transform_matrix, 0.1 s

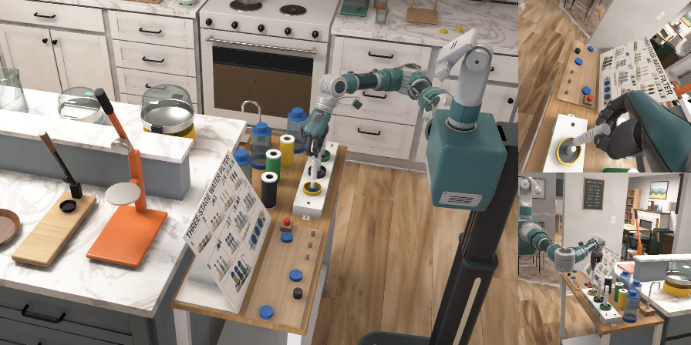R 430 -222 1080, 1 1 -100, 45 89 1, 13, tips 15 34 124, 24 60 125, 6 62 125, -10 42 56, -22 42 51. Base. Camera 415 1377 2185, 10 -79 -60, -99 -14 2
matrix: -0.893 0.450 0.005 0.430 0.450 0.893 0.009 -0.222 -0.001 0.010 -1.000 1.080; gripper: 0.013; thumb: 0.015 0.034 0.124; index: 0.024 0.060 0.125; middle: 0.006 0.062 0.125; ring: -0.010 0.042 0.056; little: -0.022 0.042 0.051
base: 0.000 0.000 0.000

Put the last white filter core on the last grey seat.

matrix: -0.893 0.450 0.004 0.431 0.450 0.893 0.005 -0.236 -0.001 0.006 -1.000 1.068; gripper: 0.001; thumb: 0.017 0.052 0.118; index: 0.023 0.052 0.122; middle: 0.006 0.054 0.121; little: -0.022 0.042 0.050
